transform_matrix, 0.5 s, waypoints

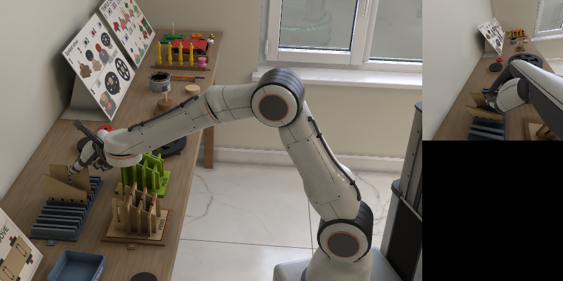R 636 -497 128, 63 -32 -71, -46 -89 0, 1, tips 21 50 176, 22 84 178, 9 61 105, -14 57 94, -30 55 84. Base. Camera 635 891 1023, -23 -82 -52, -96 26 1
matrix: 0.632 -0.457 0.626 0.636 -0.322 -0.889 -0.324 -0.497 0.705 0.003 -0.710 0.128; gripper: 0.001; thumb: 0.021 0.050 0.176; index: 0.022 0.084 0.178; middle: 0.009 0.061 0.105; ring: -0.014 0.057 0.094; little: -0.030 0.055 0.084
base: 0.000 0.000 0.000

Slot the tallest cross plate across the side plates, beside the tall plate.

matrix: 0.631 -0.457 0.627 0.643 -0.322 -0.889 -0.325 -0.500 0.706 0.003 -0.709 0.121; gripper: 0.002; thumb: 0.021 0.050 0.177; middle: 0.009 0.062 0.105
